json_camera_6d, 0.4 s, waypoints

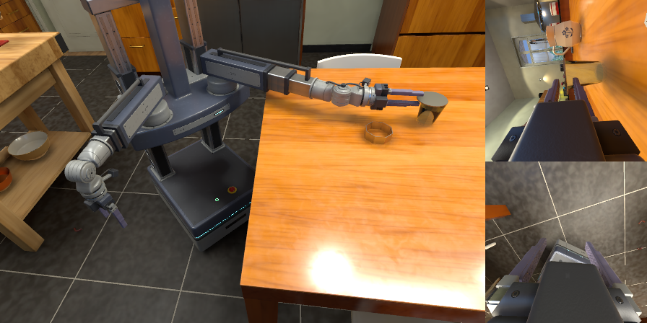R -440 197 960, 8 71 70, -86 -31 41, 80. L 574 -207 921, 98 9 -19, 7 70 71, 27. Camera 1416, -7 -71 -70
{"right": {"position": [-0.440, 0.197, 0.960], "rotation": [-0.505, 0.636, -0.584, -0.859, -0.310, 0.407], "gripper": 0.080}, "left": {"position": [0.574, -0.207, 0.921], "rotation": [-0.199, 0.706, -0.680, 0.074, 0.702, 0.708], "gripper": 0.027}}

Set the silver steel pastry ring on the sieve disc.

{"right": {"position": [-0.440, 0.196, 0.959], "rotation": [-0.505, 0.636, -0.584, -0.859, -0.310, 0.407], "gripper": 0.080}, "left": {"position": [0.536, -0.212, 0.928], "rotation": [-0.199, 0.705, -0.680, 0.073, 0.703, 0.707], "gripper": 0.027}}
